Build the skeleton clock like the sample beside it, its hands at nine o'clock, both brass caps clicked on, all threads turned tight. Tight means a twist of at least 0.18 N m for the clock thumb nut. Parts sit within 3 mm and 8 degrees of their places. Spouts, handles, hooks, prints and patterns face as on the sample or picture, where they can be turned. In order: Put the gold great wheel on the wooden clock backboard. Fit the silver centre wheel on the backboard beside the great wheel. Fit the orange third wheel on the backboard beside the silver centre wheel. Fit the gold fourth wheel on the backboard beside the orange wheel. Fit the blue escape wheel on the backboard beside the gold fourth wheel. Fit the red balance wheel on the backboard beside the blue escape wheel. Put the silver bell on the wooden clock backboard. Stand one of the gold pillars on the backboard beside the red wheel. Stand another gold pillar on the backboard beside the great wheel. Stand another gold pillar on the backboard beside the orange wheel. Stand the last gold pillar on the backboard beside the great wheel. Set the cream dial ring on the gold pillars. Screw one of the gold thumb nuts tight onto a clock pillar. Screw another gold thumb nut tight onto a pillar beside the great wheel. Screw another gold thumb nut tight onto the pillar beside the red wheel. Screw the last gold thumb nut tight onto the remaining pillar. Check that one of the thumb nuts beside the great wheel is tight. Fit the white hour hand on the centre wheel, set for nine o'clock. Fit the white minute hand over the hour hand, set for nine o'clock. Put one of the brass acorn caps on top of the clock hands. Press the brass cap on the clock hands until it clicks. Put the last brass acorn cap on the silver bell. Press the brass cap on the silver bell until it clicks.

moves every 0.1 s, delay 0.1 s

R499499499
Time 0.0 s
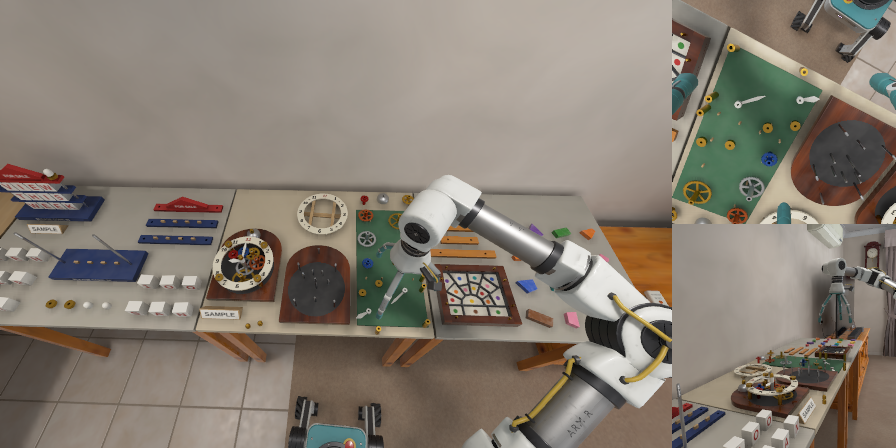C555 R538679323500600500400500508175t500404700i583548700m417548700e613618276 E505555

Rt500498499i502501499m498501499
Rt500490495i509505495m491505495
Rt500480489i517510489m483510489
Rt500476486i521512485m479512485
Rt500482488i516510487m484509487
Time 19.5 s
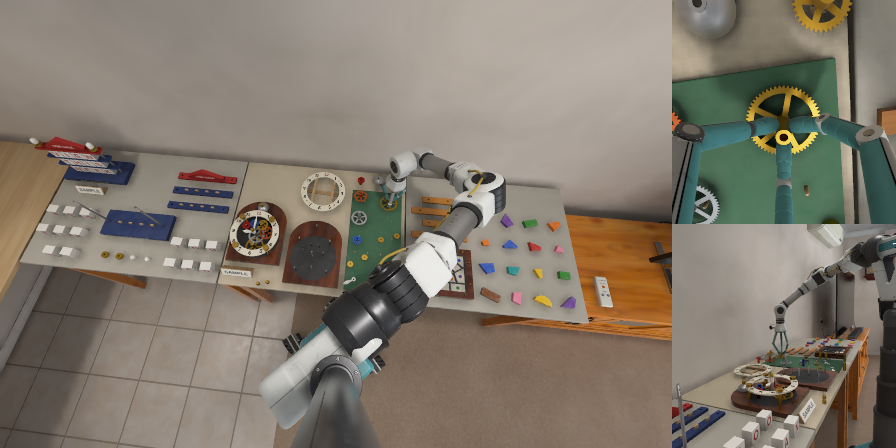C567 R559799402501600500571499430011t500488699i510506700m489506699e596672340 E461567

Ri496497498
Ri495497498
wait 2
R499493499t500507497i491494496m509495496
R499487499t500511496i486491494m514492494
R498481498t500511496i485491494m515492494
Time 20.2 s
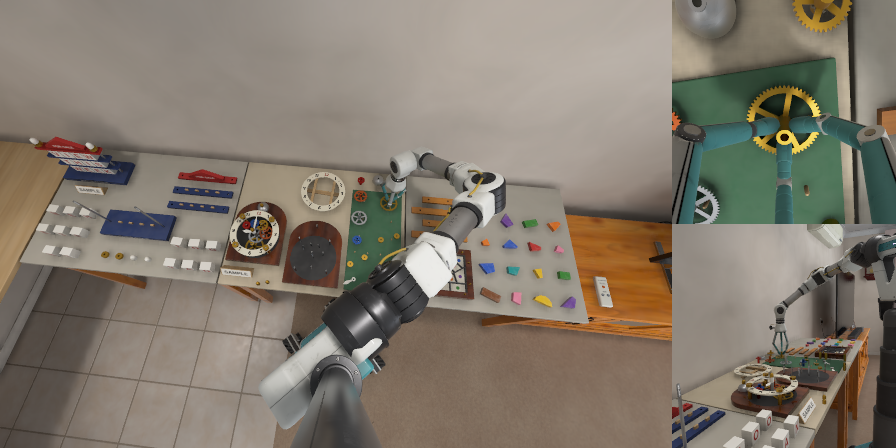C567 R559799402501600500571499430011t500489699i510506699m490506699e596672340 E461567

R496477494i484491493m515492494
R486472486t500511496i483490493m516492494
R475469477t500513495i481489492m517491493
R465468468i481489491
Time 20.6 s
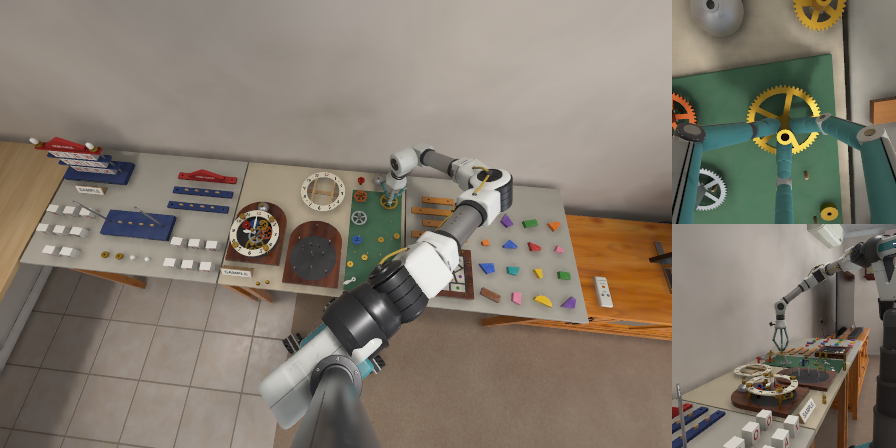C567 R556790399501600500571500430009t500490699i510506699m491505699e598664339 E461567

R459470463
R456473460m518491492
R455476459499499501500
R455477458
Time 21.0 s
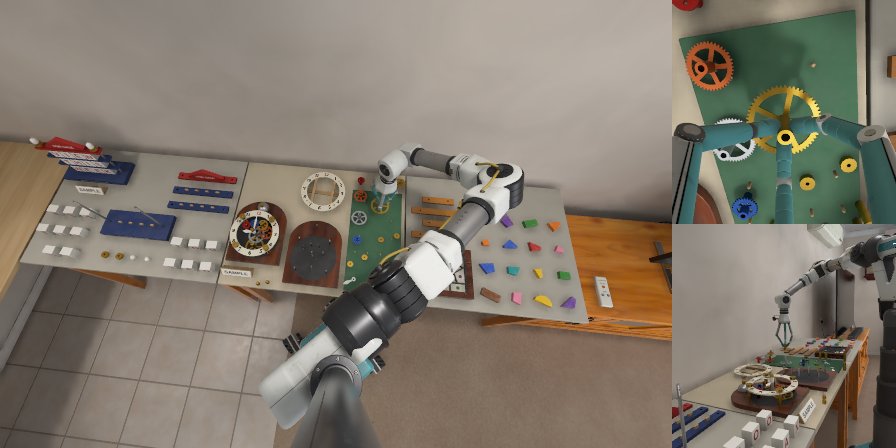C567 R542780387501600500571500430009t500490698i510506699m491505699e599659338 E461567

R455478458
R455478458
R454478458500499500500
R454478458
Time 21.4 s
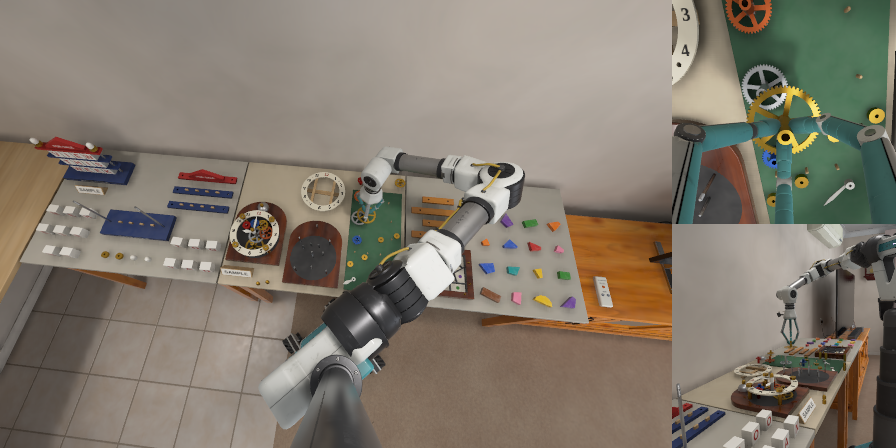C567 R528773374500600500572500430009t500490698i510506699m491505699e599660339 E461567

R454478458
R455478458
R455478458i481488491m518492493
R455478458
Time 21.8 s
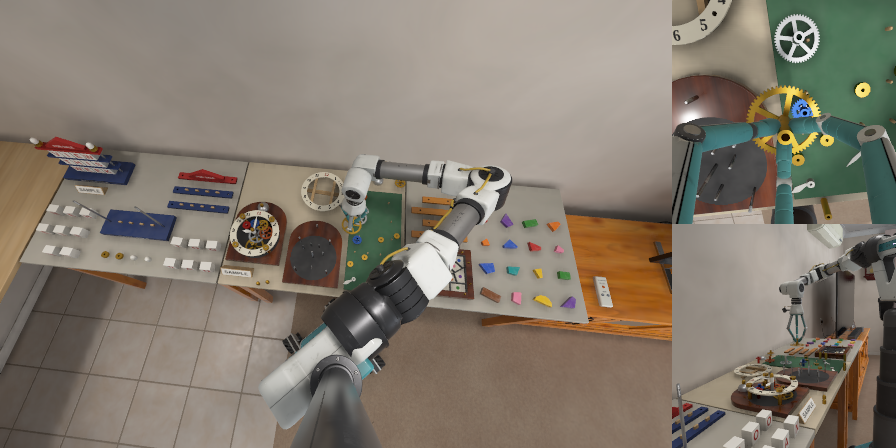C567 R510765358500600500572500431009t500490698i510506699m491505699e593672343 E461567

R454479458e469535516
R454479458
R454481458500499500500
R454488457
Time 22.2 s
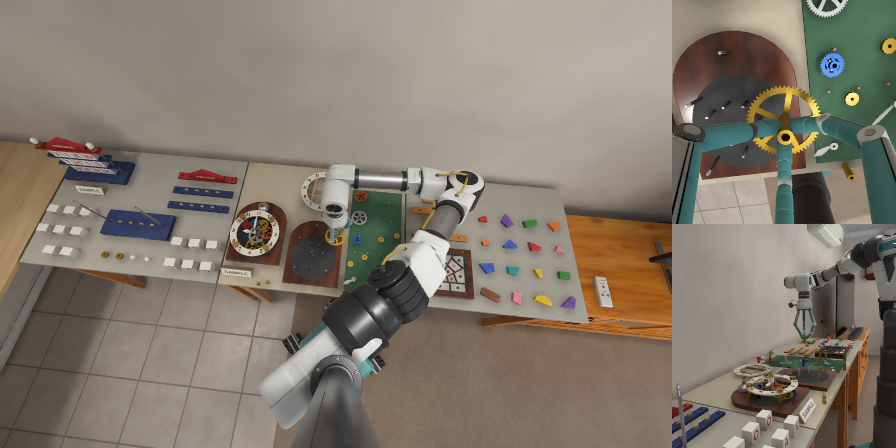C567 R496759345500600500572500431009t500490698i510506699m491506699e583683348 E461567

R455499458
R459517462
R466533468
R476548477
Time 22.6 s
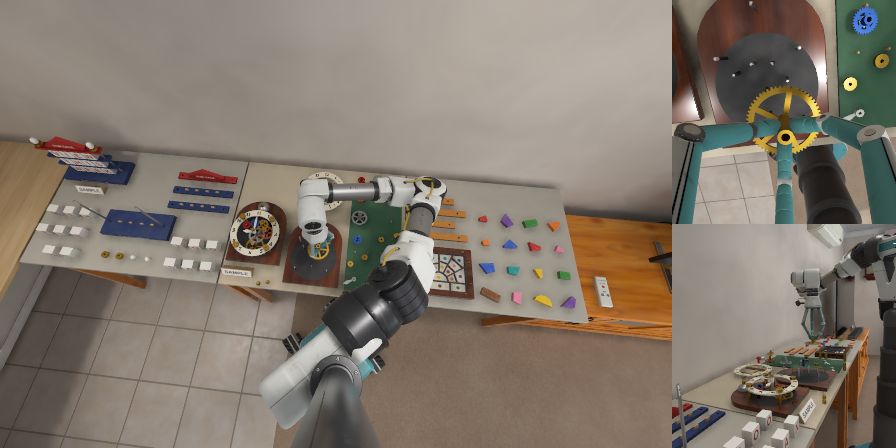C567 R478760329500600500573500432009t500490698i510506699m491506699e561702352 E461567

R485553484499499500500
R493548491
R497537495
R499523498
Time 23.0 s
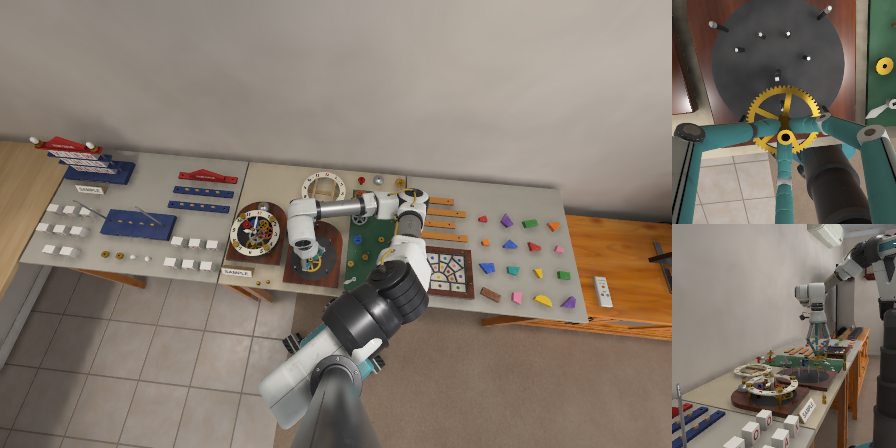C567 R473778324501600499574499432009t500490698i510506699m491506699e558710348 E461567

R500512499
R500504499
Rt500512496i480489491m519493493
hold
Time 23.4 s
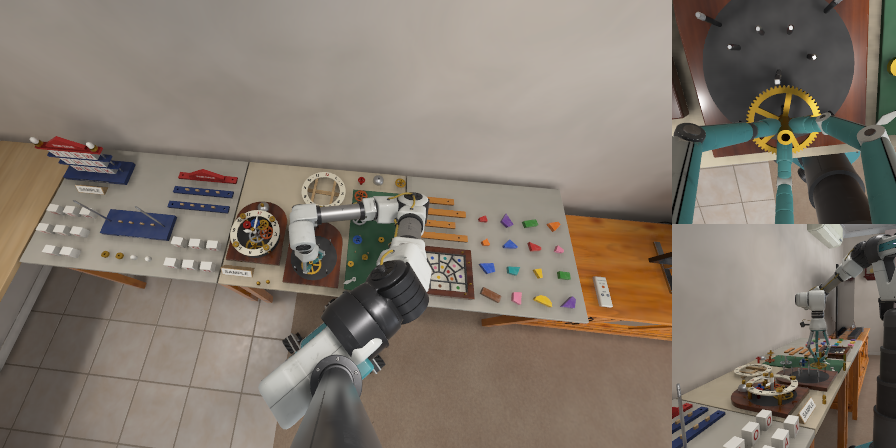C567 R473782324501600499574499432009t500490698i510506699m491506699e559711347 E461567

R500498499501500500500
hold
hold
R498502498499502499500
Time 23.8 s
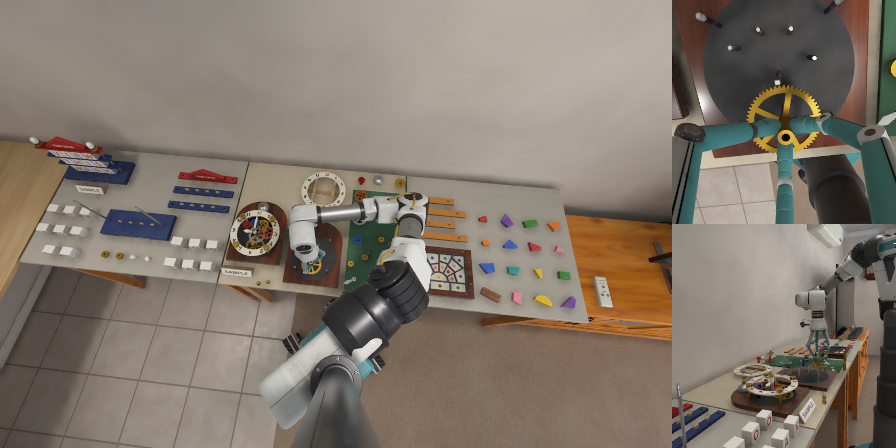C567 R473782324500600500574500432009t500490698i510506699m491506699e559711347 E461567

R497505498497504498500
R497507498497505498500
R499508499498503498500
R500509498
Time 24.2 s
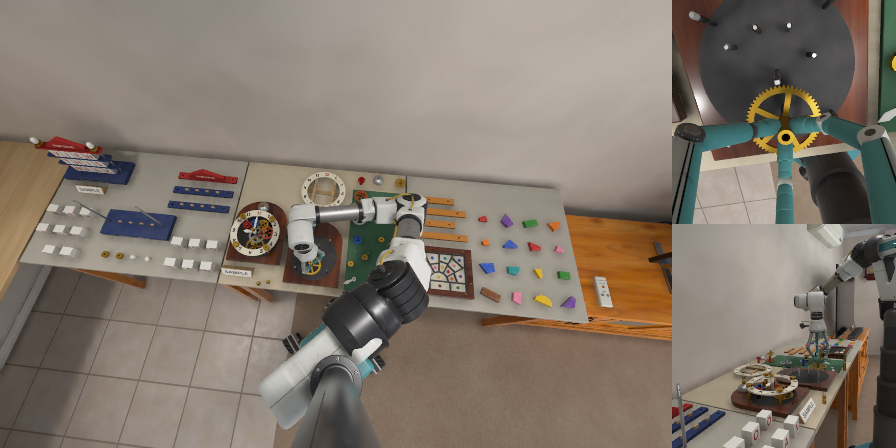C567 R473784324502600497571496430009t500490698i510506699m491506699e557712347 E461567

R500511498
R500516499
R500521499
R500521498
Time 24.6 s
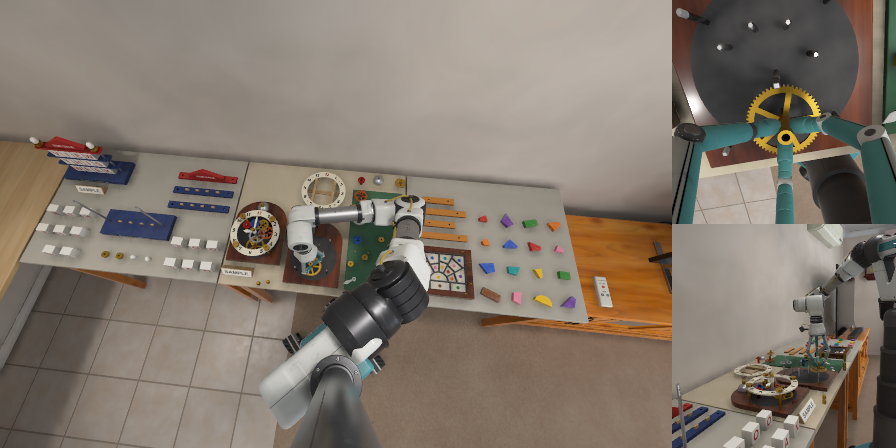C567 R473790324503600496570495429009t500490698i510506699m491506699e557714345 E461567

R500517498t500511496i479490490m518492492
R500509499
hold
hold
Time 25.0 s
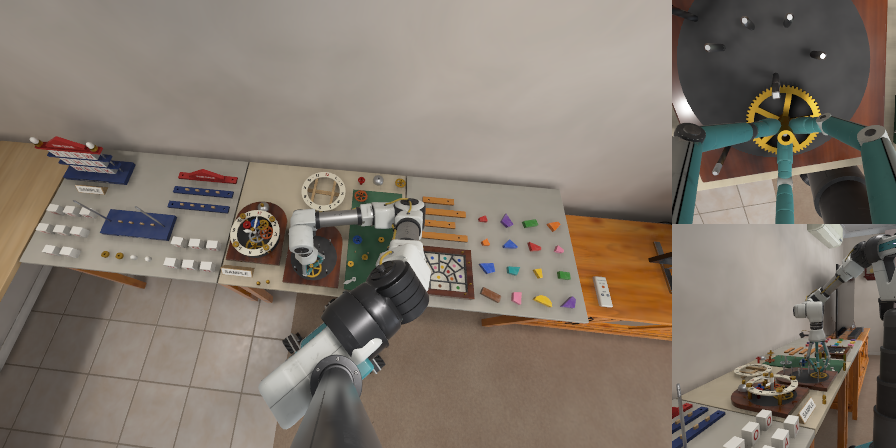C567 R473795324503600496570495429009t500490698i509506699m491506699e557715344 E461567

R500499498
hold
hold
hold
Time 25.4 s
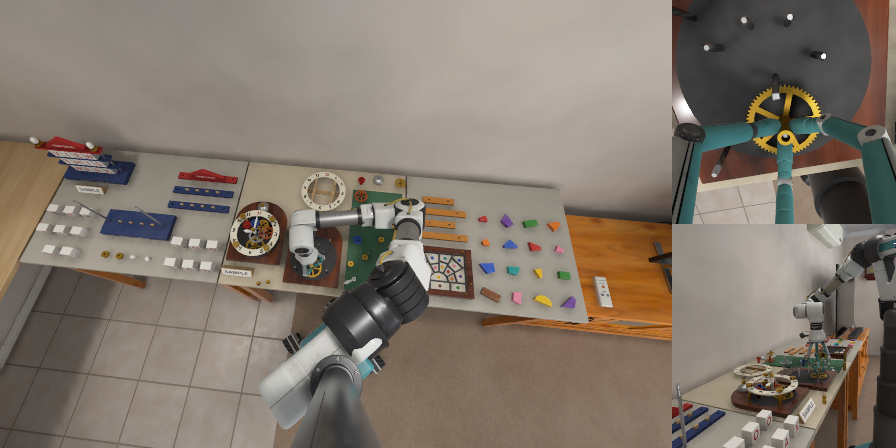C567 R473796324503600496570495429009t500490698i509507699m491506699e557715344 E461567

R499498499t500506498i490495496m510496496
R499495499t500501500i500500501m500500501
R500484499t500499500i501500500m499500500
R501472500t500498500i501501500m499501500
R507459507t500498500i501501499m499501499
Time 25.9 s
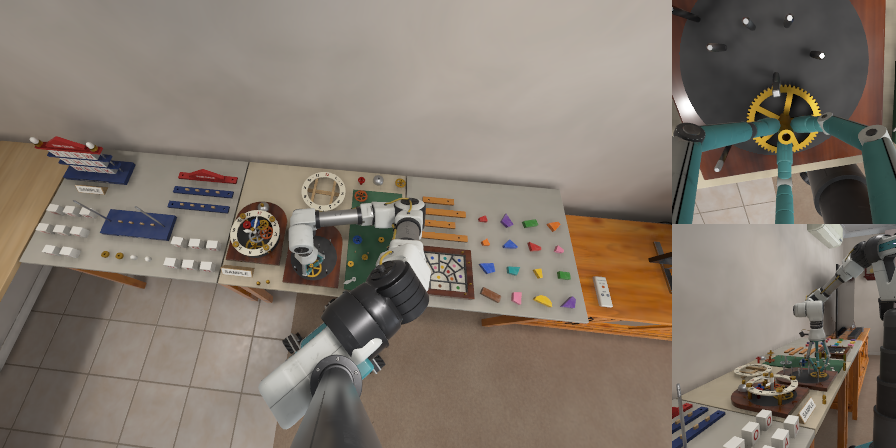C567 R473793324503600496570495429013t500489699i512508700m489507700e557715344 E461567

R515454516501500500500t500497500i502501500m498502500
R525460528t500494500i505502500m494503500
R534472537501500501500t500494500i505502500
R540485543t500495501m496502500
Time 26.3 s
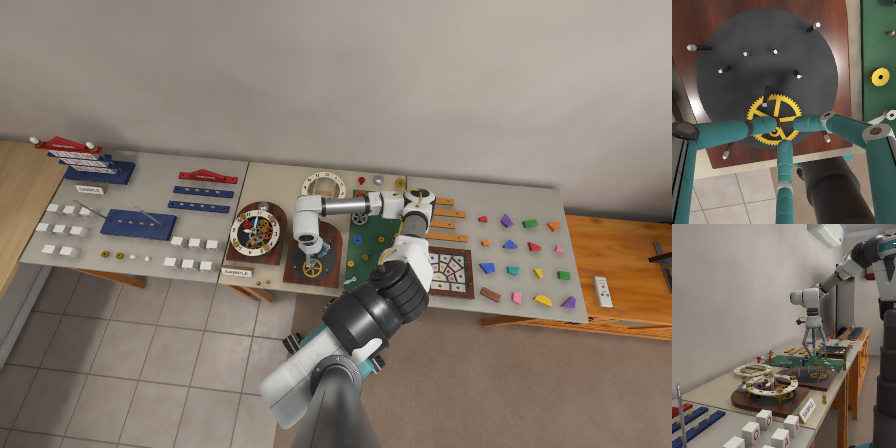C567 R481777333502600497570496429023t500482699i516510699m485510699e567703349 E461567

R543494545
R543500547501500500500i501500500m499500500
R542502548
R542504547501500501500
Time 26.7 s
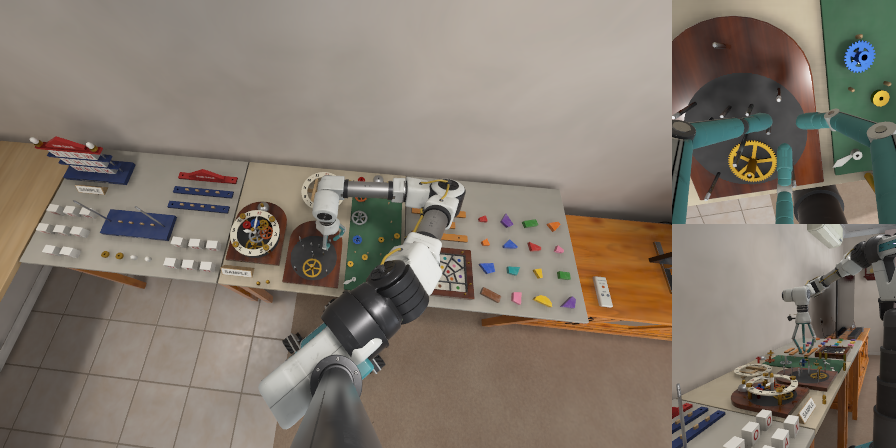C567 R496777350502600498570497429027t500480700i517510699m483510699e582689347 E461567

R542504547
R542505546501500501500
R542505546
R542507546502500500500
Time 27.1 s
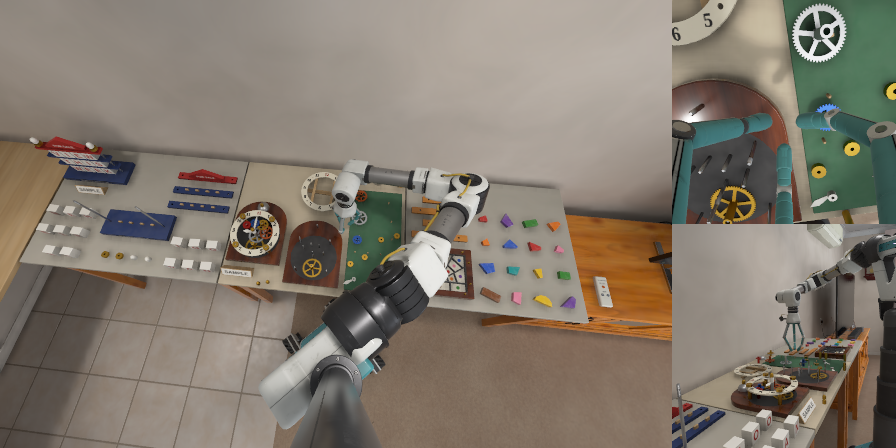C567 R509779366501600498570498429027t500480700i517510699m483510699e589680345 E461567

R540509544
R533514536
R524515526501500501500
R514512513
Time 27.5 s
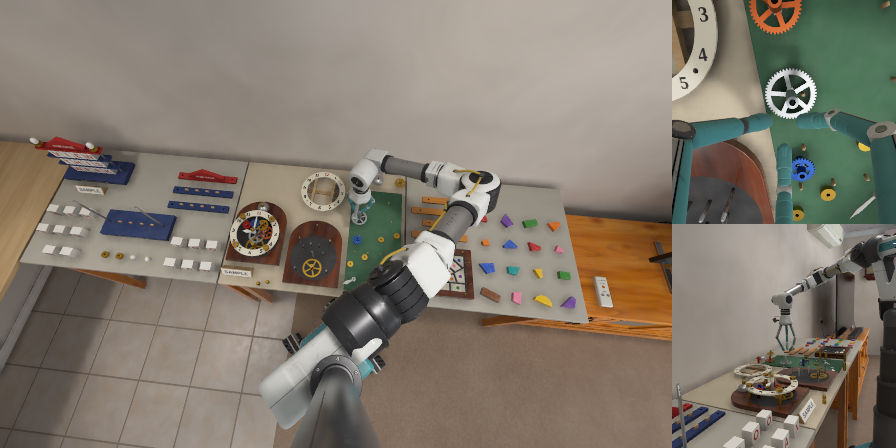C567 R523784382500600499570499429027t500480700i517510699m483510699e593674342 E461567

R506505505
hold
hold
hold
R499507497
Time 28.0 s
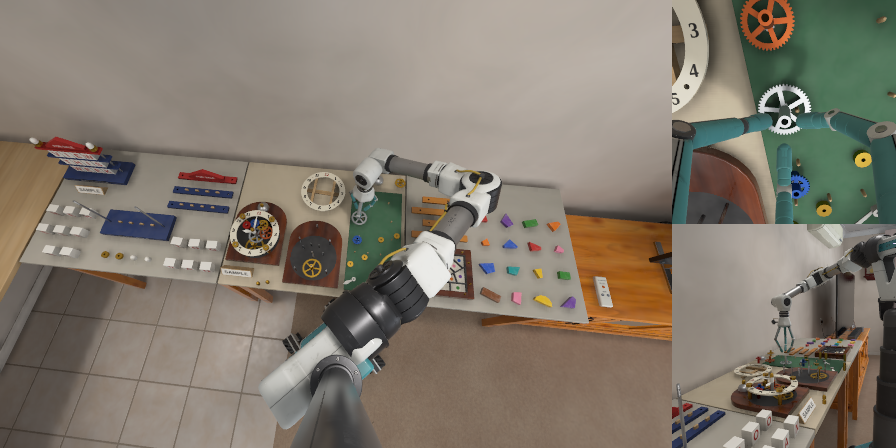C567 R524785383500600500570500429027t500480700i517510699m483510699e594674342 E461567

R499516496
R499523496501501499500
R500523498
R500519498
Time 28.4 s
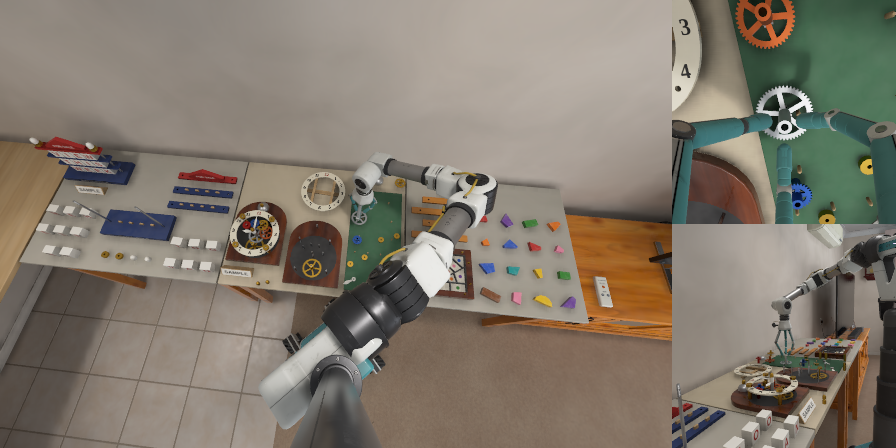C567 R524792383500600500570500428027t500480700i517510699m483510699e592678342 E461567

R500513498500500500500
R499507498
hold
hold
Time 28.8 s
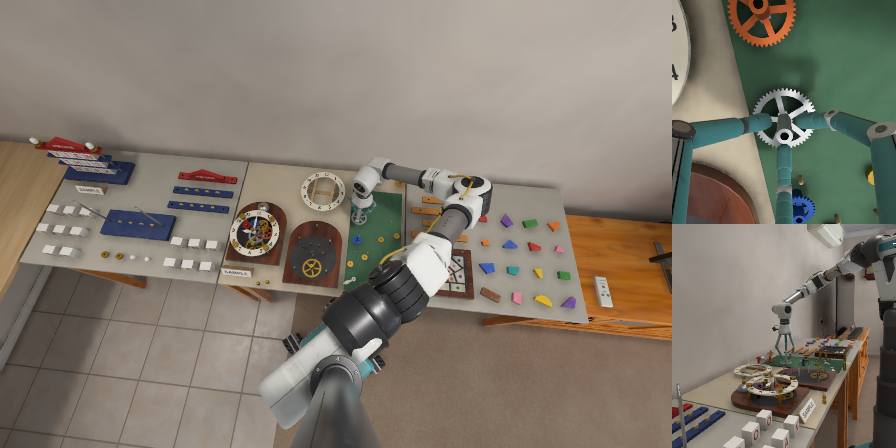C567 R524796383500600500570500428027t500480700i517510699m483510699e591680342 E461567

hold
Rt500503500i498499500m502499500
Rt500505500i496498500m504498500
Rt500505500
Rt500505500i496498500m504498500
Rt500505500i496498500m503498500
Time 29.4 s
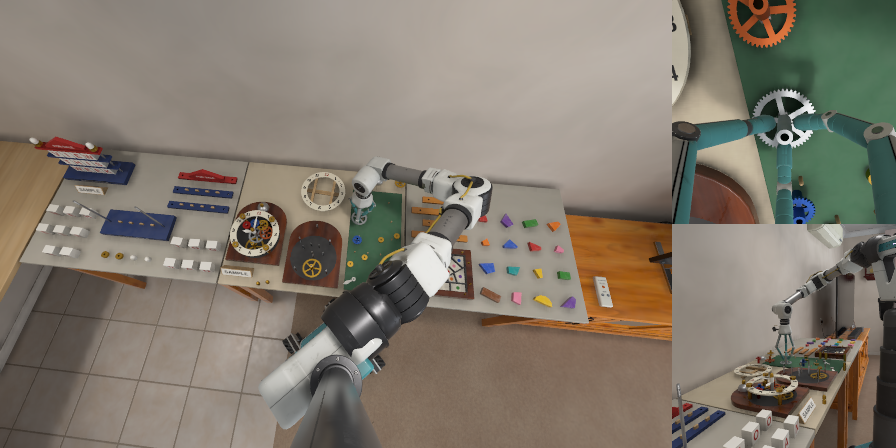C567 R524796383500600500570500428020t500485700i514508699m486509699e591681342 E461567

Rt500505500i496498500m503498500
Rt500505500i496498500m503498500
Rt500500499i501500500m504497500
Rt500503499i497497499m503498499
Rt500506497i493495497m507496497
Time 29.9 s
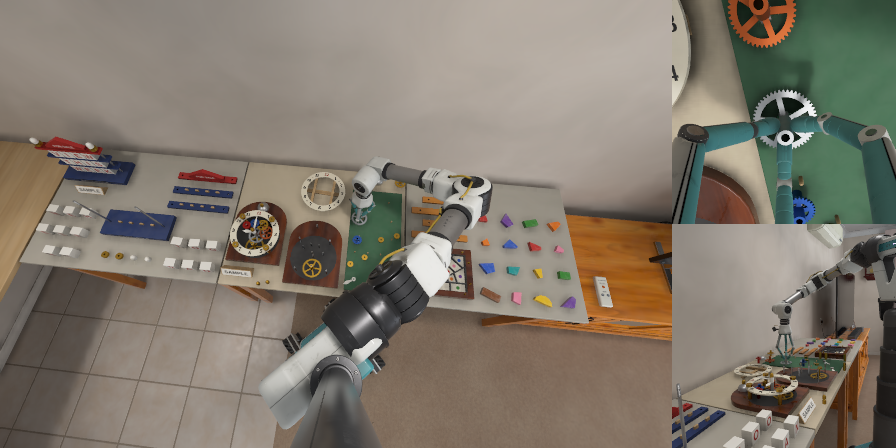C567 R524796383500600500570500428012t500489700i512507700m489506700e591681342 E461567

Rt500506498i493496497m504497497
Ri494497498m503498499
Rt500504499m503498499
hold
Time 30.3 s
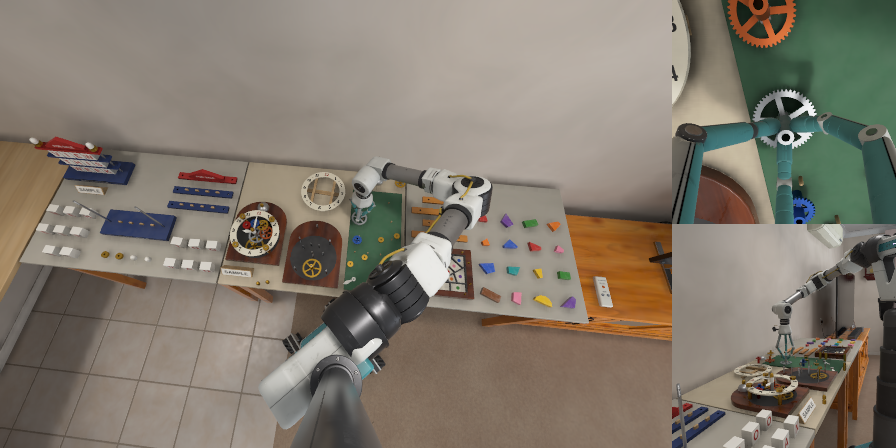C567 R524796383500600500570500428011t500490699i511507699m489507699e591681342 E461567

Ri495496498m505497498
hold
R500497498t500506498i493495497m507496497
R499491498t500510497i487492495m512493496
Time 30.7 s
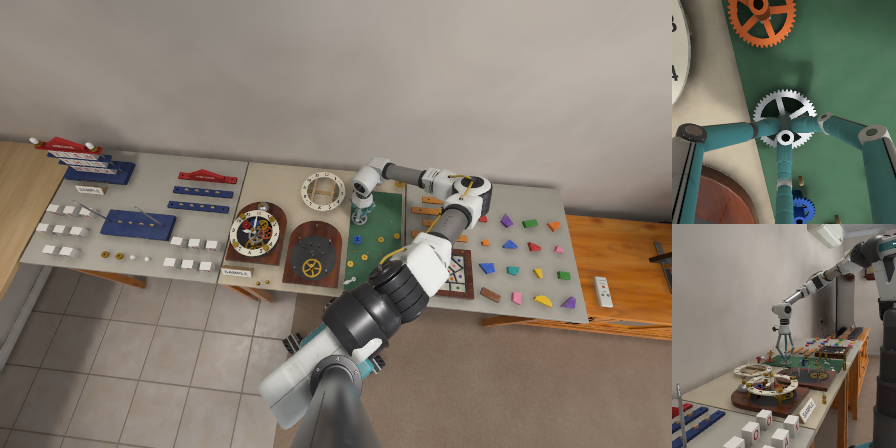C567 R524796383500600500570500428011t500490699i511507699m490506699e591681342 E461567

R496484495500501500500t500512496i484490493m514492494
R486476487500503500500t500512496m515491494
R476471477500505500500i483489493
R466470467500507500500t500513495i481488492m516491493
